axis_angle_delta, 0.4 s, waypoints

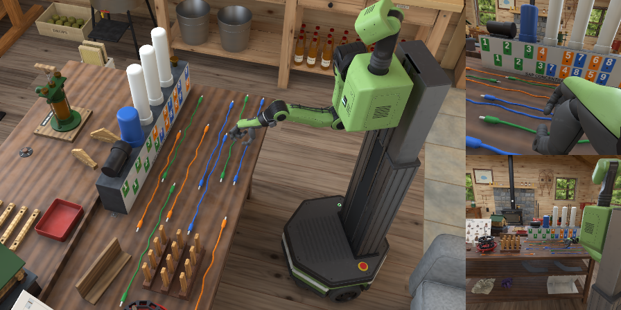R 484 -158 880, 38 33 -87, 85 -48 20, 9, tips 17 30 107, 18 64 108, 6 43 74, -10 40 66. Base. Camera 732 1116 2345, -11 -64 -76, -99 17 0

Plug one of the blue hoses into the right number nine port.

position: -0.1 -0.1 0.0; rotation: -0.50 -0.11 -0.86 0.2; gripper: 0.9; thumb: 0.0 0.0 0.0; index: -0.1 0.0 0.0; middle: 0.0 0.0 0.0; ring: 0.0 0.0 0.0
base: 0.0 0.0 6.7
